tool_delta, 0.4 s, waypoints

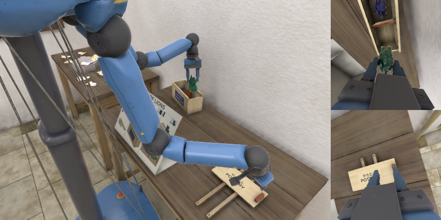R 340 701 519, 34 90 29, 50 9 -86, 40. L 149 586 1146, 4 98 -18, 100 -4 1, 44. Base. Camera 803, -1 57 82, 100 2 0

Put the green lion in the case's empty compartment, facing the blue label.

R487523503497500484500 L538491504497502484490 B501500500
